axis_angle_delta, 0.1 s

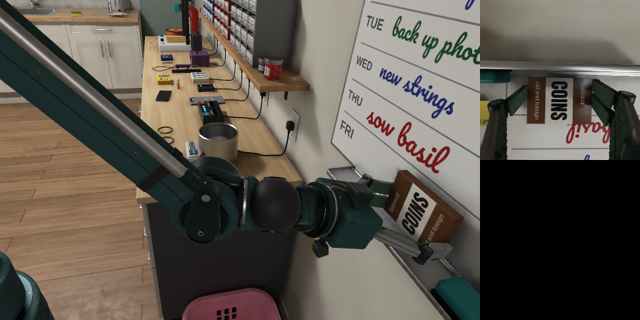R 529 -740 275, 69 -66 -29, 69 72 0, 139. Camera -28 -674 676, 73 42 -54, 52 -85 5

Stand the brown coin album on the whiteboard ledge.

position: 0.5 -0.5 -1.4; rotation: 0.62 0.47 0.63 0.1; gripper: 13.0
